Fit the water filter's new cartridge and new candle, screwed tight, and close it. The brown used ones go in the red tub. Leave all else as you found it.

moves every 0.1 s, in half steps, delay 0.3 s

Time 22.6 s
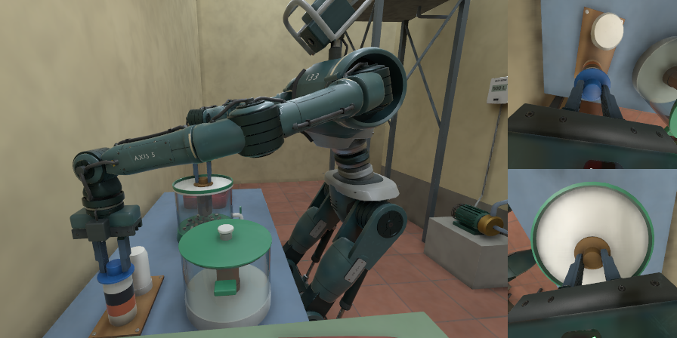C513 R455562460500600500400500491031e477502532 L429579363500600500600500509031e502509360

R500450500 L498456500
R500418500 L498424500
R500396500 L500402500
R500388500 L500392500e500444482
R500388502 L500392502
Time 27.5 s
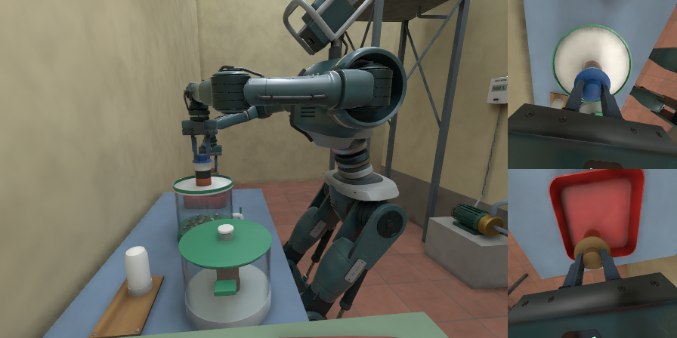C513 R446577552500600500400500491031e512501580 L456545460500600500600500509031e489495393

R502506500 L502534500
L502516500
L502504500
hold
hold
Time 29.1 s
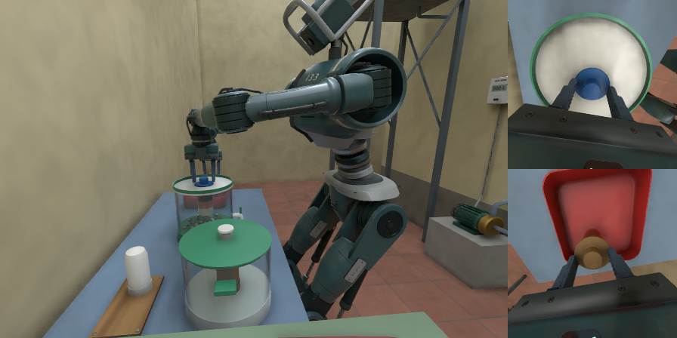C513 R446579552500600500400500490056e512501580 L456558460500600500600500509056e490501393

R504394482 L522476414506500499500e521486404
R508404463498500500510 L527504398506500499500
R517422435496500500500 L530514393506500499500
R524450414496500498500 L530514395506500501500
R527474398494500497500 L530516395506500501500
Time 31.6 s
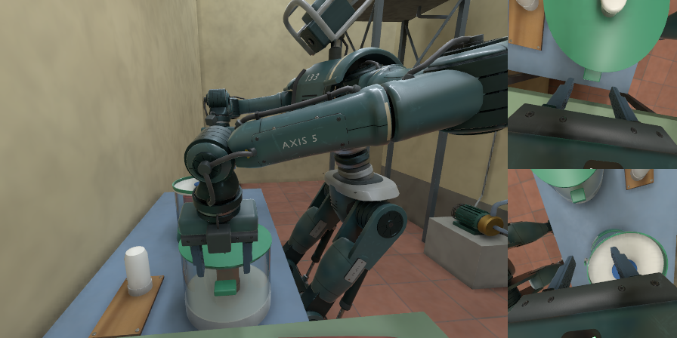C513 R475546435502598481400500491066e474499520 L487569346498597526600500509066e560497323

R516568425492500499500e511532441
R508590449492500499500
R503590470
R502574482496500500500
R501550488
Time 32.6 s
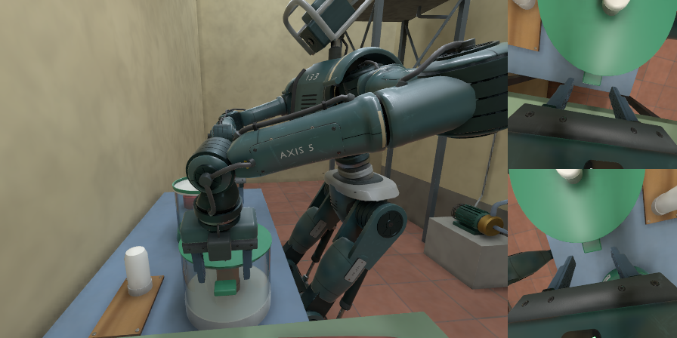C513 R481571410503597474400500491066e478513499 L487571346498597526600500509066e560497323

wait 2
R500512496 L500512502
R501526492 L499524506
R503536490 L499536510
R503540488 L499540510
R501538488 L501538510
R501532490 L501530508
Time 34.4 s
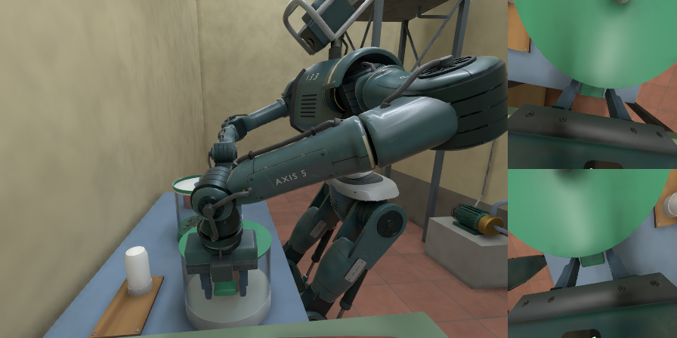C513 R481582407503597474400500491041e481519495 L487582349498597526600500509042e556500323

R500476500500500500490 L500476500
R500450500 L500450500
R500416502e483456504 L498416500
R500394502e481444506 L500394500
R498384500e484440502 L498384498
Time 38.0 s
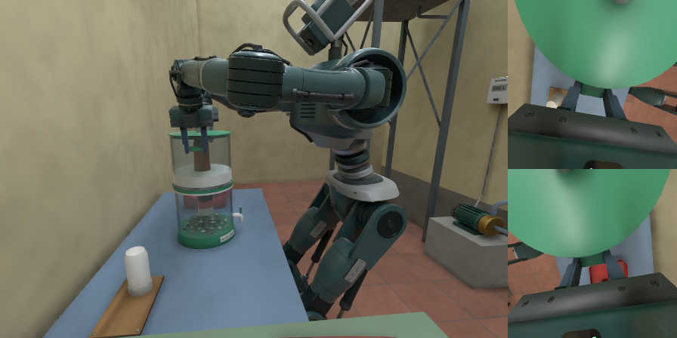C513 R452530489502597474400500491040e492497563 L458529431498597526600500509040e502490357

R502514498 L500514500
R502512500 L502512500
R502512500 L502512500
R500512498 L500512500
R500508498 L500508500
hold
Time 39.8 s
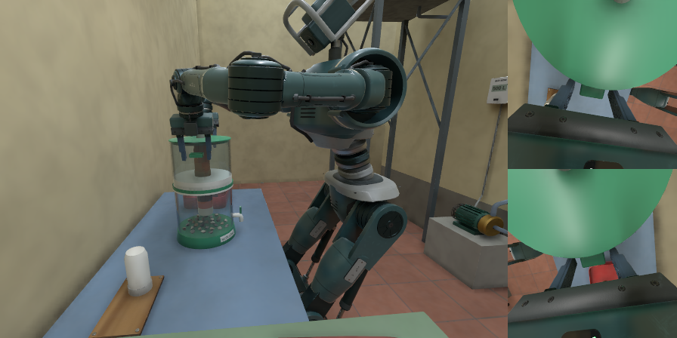C513 R453535489503597474400500490062e492499563 L458535431498597526600499509062e502492356

R494434534504512498500e502466504 L500412480488500499500
R494450538509522495500e505468509 L500408498486500498500
R492472539511532493500 L497418526484500498500
R491484541513536493500 L493448564484500498500
R489484541513536493500 L490478591486500498500e463462597
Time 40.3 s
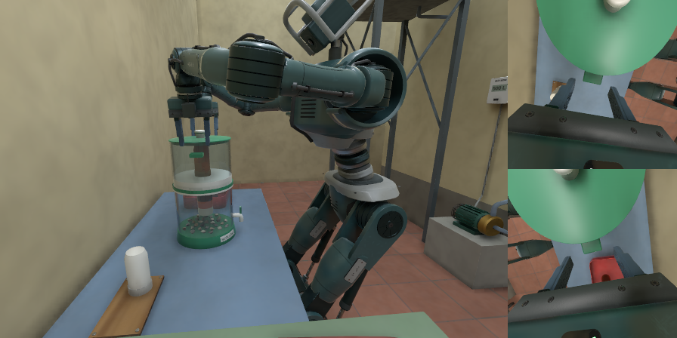C513 R452522495502597476400501497076e493493565 L458518427498598519600500509062e501481359

R491484541513536495500 L491498602486500498500e466470609
R491484541513536495500 L491498598488500499500
R491486541512536497500 L495498584490500501500
R491486541512536497500e511470509 L495500564492500501500
R491484541514538500500 L496500538
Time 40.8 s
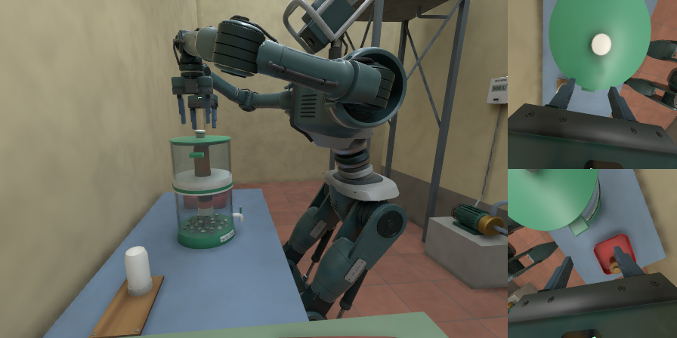C513 R450517505501599487405505530076e494489566 L457509447500600505600499509062e493472384

R492482539512536499500e509476507 L498498518
R493488529510528499500e508476505 L499498506500500500500
R495492524508520501500e508480505 L500500504
R498496514504512500500
R500498504
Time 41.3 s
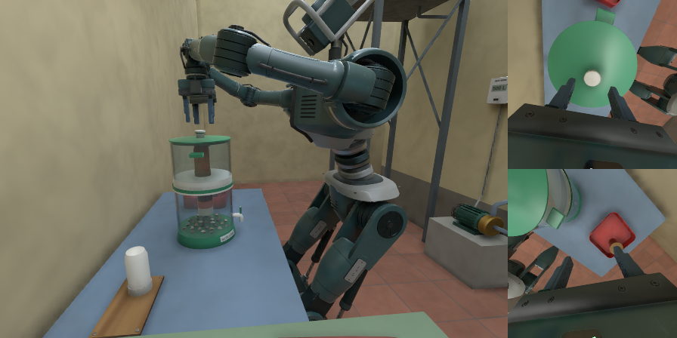C513 R447513516500600497420502560076e497482568 L456509459500600500600500509062e491471396

hold
hold
R500500500 L500514500
L500528500
L500536500
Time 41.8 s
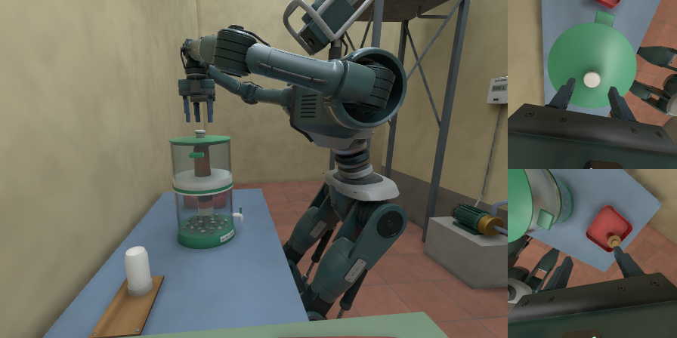C513 R447512518500600500425500566076e497481569 L456509459500600500600500509062e491471396

L500538500
L500538500
L500532500
L500518500
hold
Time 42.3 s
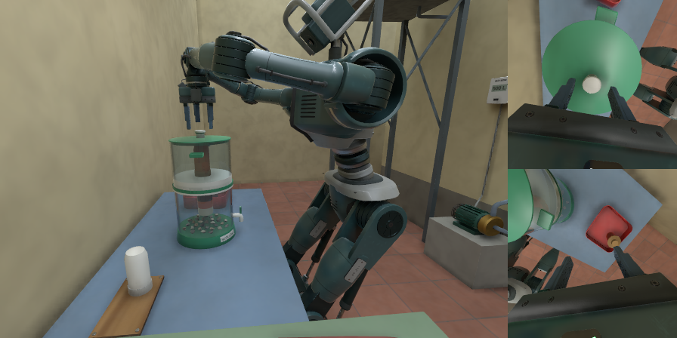C513 R447512518500600500425500566076e497481569 L456517459500600500600500509062e490476394

hold
L500500500500500500460
L500500500500500500460
L500500500500500500460
L500500500500500500460
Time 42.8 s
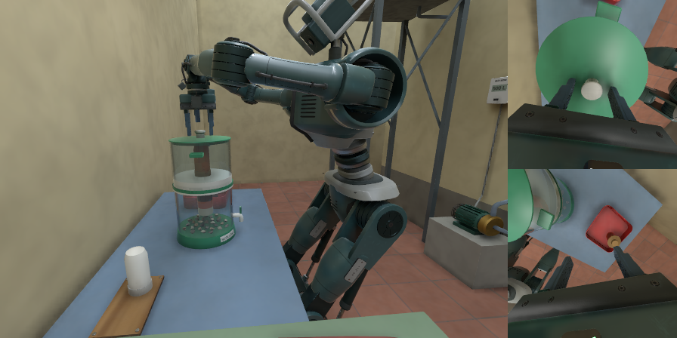C513 R447512518500600500425500566076e497481569 L456520459500600500600500509059e490477394

L500500500500500500460
hold
R500500498 L500496500
R501500490500508500500 L500478500
R502502478500518500500 L502456496e506472501
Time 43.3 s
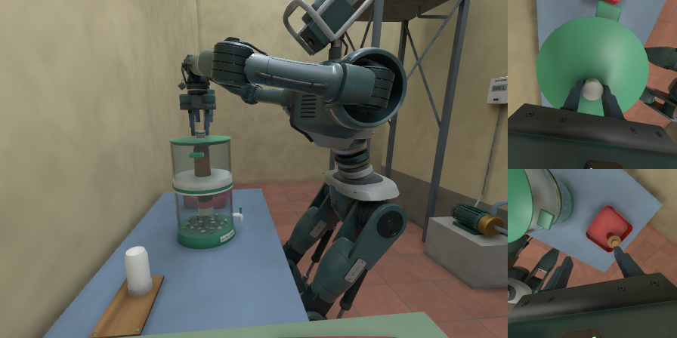C513 R447512518500600500425500566076e497481569 L456520459500600500600500509035e490477394

R506502464500528500500 L511448471e509468475
R507502454500534500500 L521452440e513476441
R508502449500538500500 L528472411e518492411
R508502449500540500500 L534494395e525504396
R507502451500540500500 L536504391e532512395
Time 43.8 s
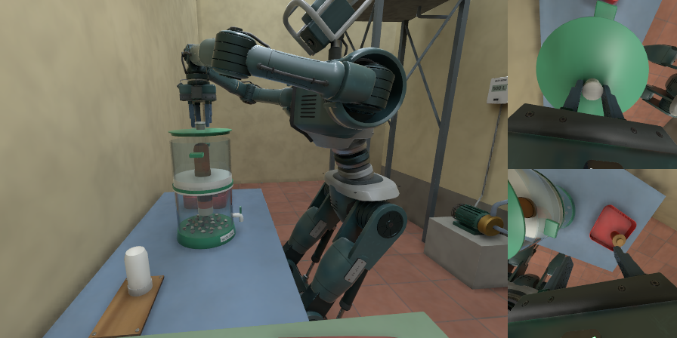C513 R448513512500600500438500579076e495481566 L458510453500600500600500509035e492472388

R507502451500540500500 L536504391e544500396
R508504449500538500500 L538504390e556490397
R507502451500538500500 L538506390e563496402
R507502451500540500500 L538512392e564514408
R505502450500540500500 L536520395e565526417
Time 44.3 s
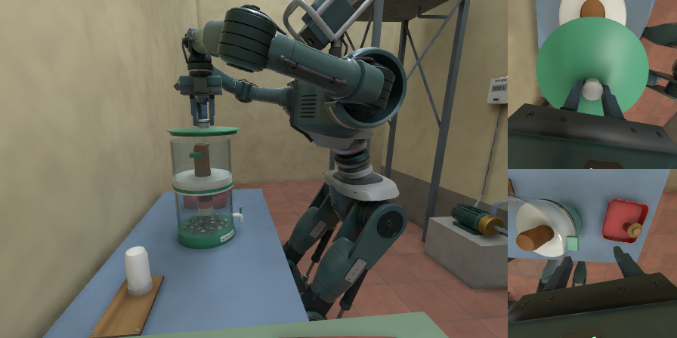C513 R450513498500600500470500595076e489479559 L467510425499600500600501509035e502472361

R505504450500540500500 L531542405e564534427
R507504451500540500500 L527568420e561538438
R507502451500540500500 L520590446e545544457
R507502451498540500500 L511604469e529546471
R507502451498538500500 L505610489
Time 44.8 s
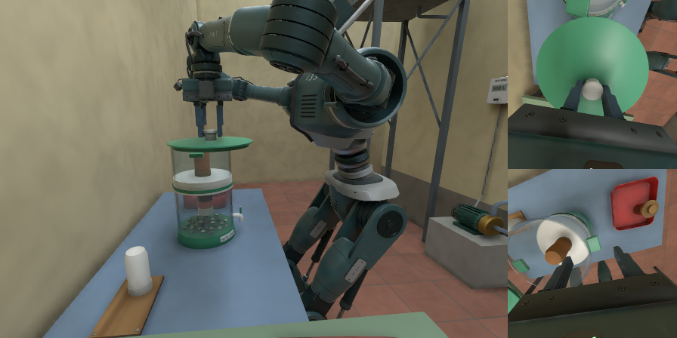C513 R451514485500600500506500600076e484477550 L476520399500600500600500509035e519479339

R507504451500538500500 L502612498
R507504451500540500500 L502614500
R505502452500540500500 L500612500
R505504452500540500500 L500612500
R505508454500538500500 L500612500
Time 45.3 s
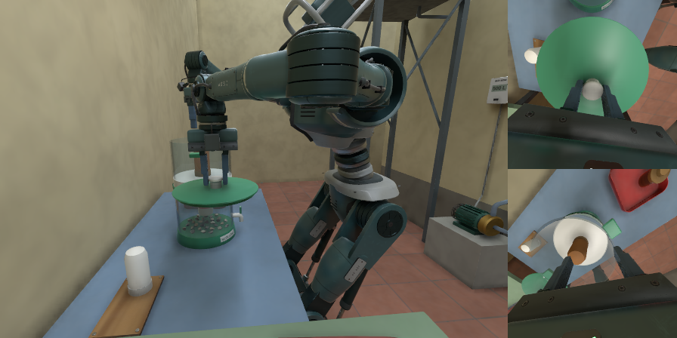C513 R453515470500600500545500589076e480476540 L477552395500600500600500510035e523492336

R506516464500538500500 L500610500
R505524474500538500500 L502612502
R502526486500530500500 L502612502500502500500
R501524494500522500500 L502610500
R500516500500514500500 L502594500e492540519
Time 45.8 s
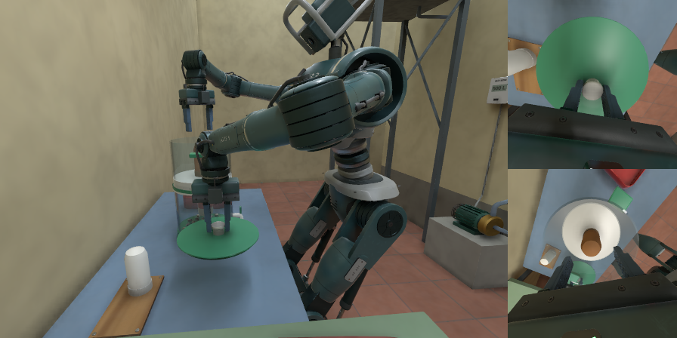C513 R455518461500600500571500571076e477476531 L477580395500600500600500510035e522505338

R500508502 L502574500e492528515
R500502502498502500500e502496504 L500550500
L500534500
R500500500 L500516500
hold
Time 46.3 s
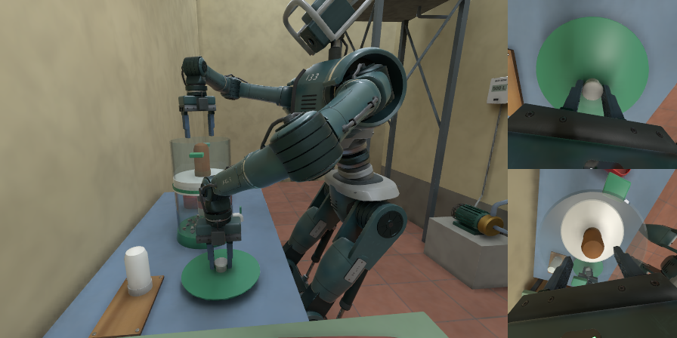C513 R455522460500600500579500562076e477477531 L477603395500600500600500509035e520515343

hold
hold
R500504500500504500500 L500502500500500500525
R502510500500508500500
R500520500502512500500
R500526500500516500500 L500496500
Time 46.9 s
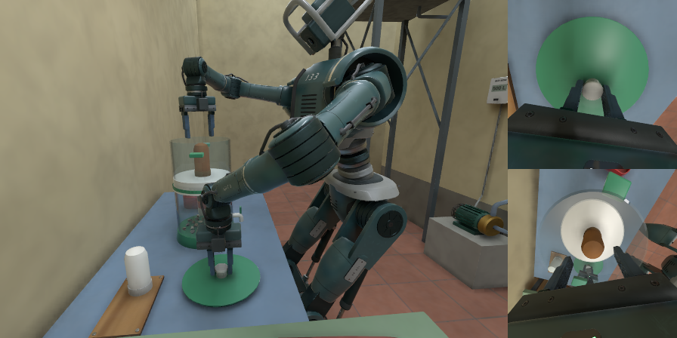C513 R455522460500600500579500561076e477477531 L477605395500600500600500509035e520516344

R500530498500520500500 L500478500
R500530500500522500500 L498454500
R502526500500522500500 L498426500
R500520500500522500500 L498406502500498500506
R500518500500522500500 L493396505502500500500
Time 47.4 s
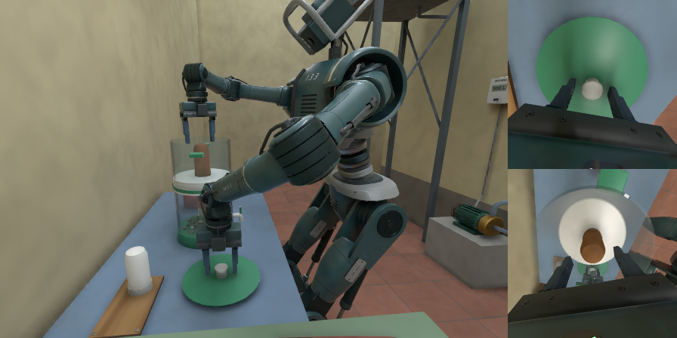C513 R455528460500600500587500550076e476480532 L477602395500600500600500509060e520514342

R500520500500522500500 L489396509504500500500
R500520500500524500500 L484400516516500500500
R500518500500524500500 L481406524530500501500e518466480
R500518500500522500500 L477412530536500502500e520472480
R500518500500522500500 L474412531538500504500e515480488
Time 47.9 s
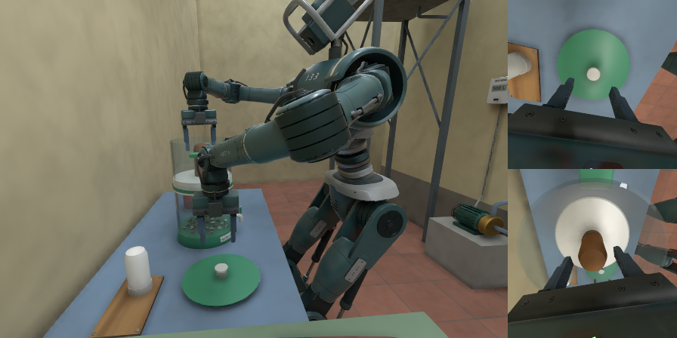C513 R455534460500600500595500531076e476482532 L476577397499600503600501509066e522504338

R500516500500520500500 L472410533538500504500e511482491
R500514500500518500500 L470410533536500502500
R500510500500514500500 L470410533536498502500
R500508500500510500460 L470410535538500504500
R500504500500504500460 L472410533538500504500
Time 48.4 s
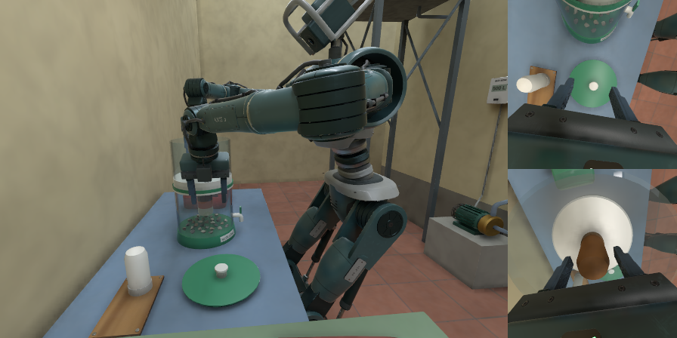C513 R455538460500600500599500511076e476484532 L470552405497594535600500509066e526498334

R500502500500500500460 L472412533536500502500
R500500500500500500460 L474422537536500502500
R500500500500500500460 L476440540534500504500e489502507
R500500500500500500490e500490498 L483476540528498503500
R500500500500500500490e500490498 L492510539518498502500
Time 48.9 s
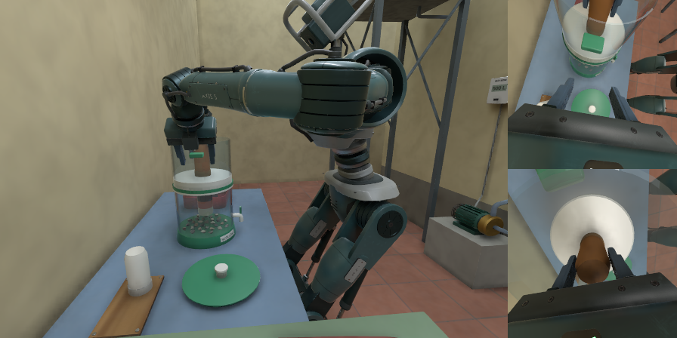C513 R455540460500600500600500505052e476485532 L462528414495577564600500509066e524498335

R500500500500500500490e500498500 L499520528508500501500
L500512514
L499504506
L500504502
hold
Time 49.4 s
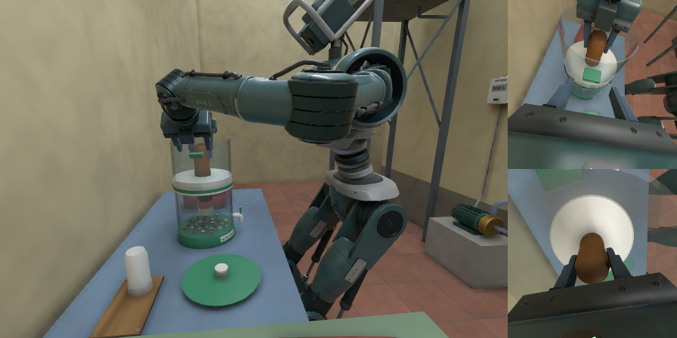C513 R455540460500600500600500505051e476484532 L459525423493564576600500509066e522500337

hold
hold
L498514516
L497528532
L498534540
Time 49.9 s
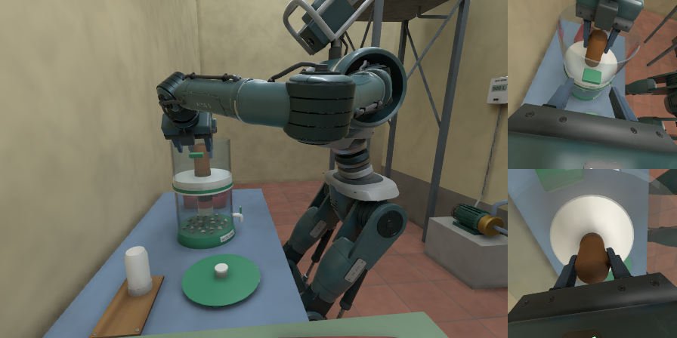C513 R455540460500600500600500505051e476484532 L459526423493564576600500509066e522500337

L496530536
L498520522
hold
hold
L500500498500500500460
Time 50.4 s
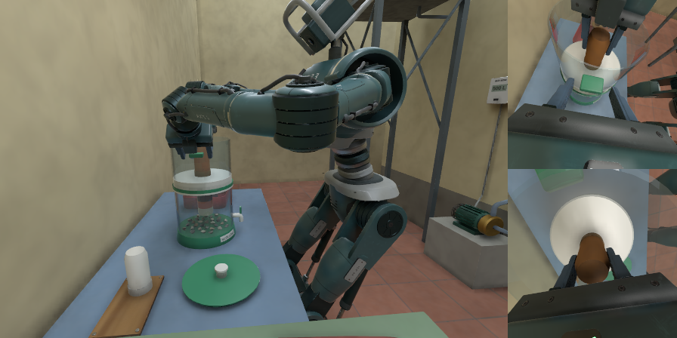C513 R455540460500600500600500505051e476484532 L458533431493564576600500509066e518504340

L500500500500500500460
L500500500500500500460
L500500500500500500460
L500500500500500500460
L502500500500500500490
R498500500500494500500 L502500500500500500490
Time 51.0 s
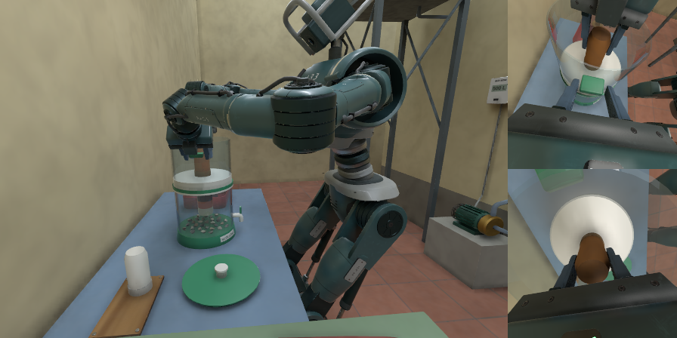C513 R455540460500600500600500505051e476484532 L458533431493564576600500509040e518504340

R498500500500456500500 L502500500500500500490
R498500500500412500500
R500500500500392500500
R500500500498386500500e500500500
R500500500498388500500
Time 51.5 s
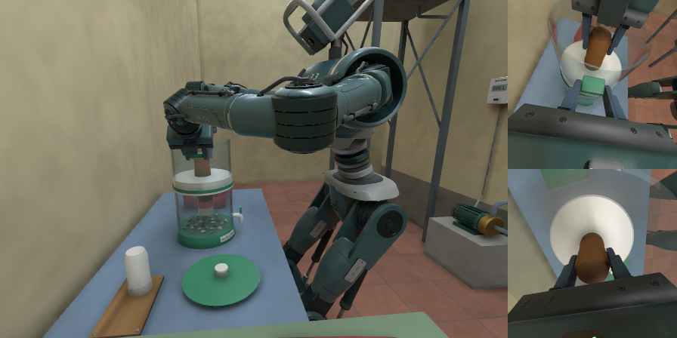C513 R455540460500600500594500535051e476485532 L458533431492564576599500510040e519504340

R500500500498388500500
R500500500498388500500
R500500500498388500500e501504506
R500500500498388500500
R500500500496388500500
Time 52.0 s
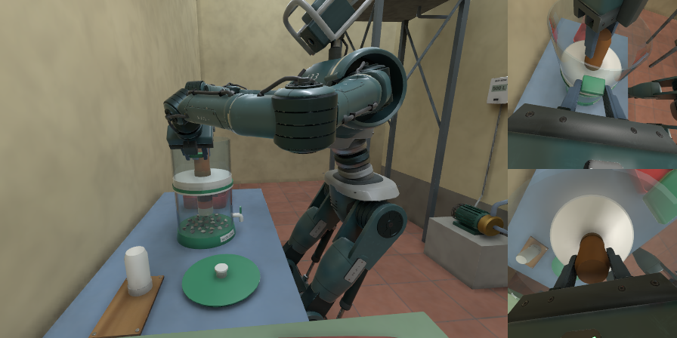C513 R455540460500600501528499596051e476486532 L458533431492564576599500510040e519504340

R500500500496388500500e501502506
R500500500496388498500
R500500500498388498500
R500500500498388498500
R500500500498388498500e502498504
